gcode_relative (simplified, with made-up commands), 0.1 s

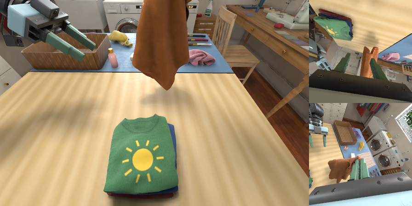R 606 -45 1304, 67 50 -55, 71 -20 67, 3. L 547 186 1023, -8 -76 -64, 100 -2 -9, 59. Base. Camera 233 1 1171, 67 1 -75, 2 -100 0

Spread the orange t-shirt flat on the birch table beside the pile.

T1 G91 G1 X-1.0 Y0.1 Z0.7 A2.7 B2.0 C-2.1 S0.4
